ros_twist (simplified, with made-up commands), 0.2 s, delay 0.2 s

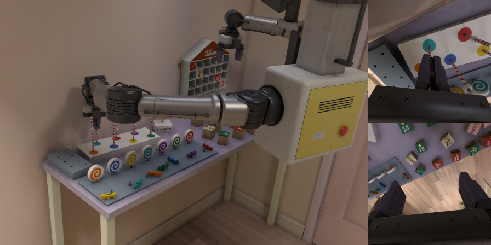R 544 -59 348, 0 0 -100, 0 -100 0, 94. L 538 555 130, 21 -6 -98, -29 -96 0, 5. Base. Camera -780 969 764, 78 -48 -41, -50 -86 7

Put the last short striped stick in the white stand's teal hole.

right_twist: {linear: {x: 0.000, y: 0.000, z: 0.000}, angular: {x: 0.00, y: 0.00, z: 0.00}}
right_gripper: {position: 0.094}
left_twist: {linear: {x: 0.000, y: 0.001, z: -0.032}, angular: {x: 0.00, y: 0.00, z: 0.00}}
left_gripper: {position: 0.006}
cmd_vel: {linear: {x: 0.000, y: 0.000}, angular: {z: 0.00}}
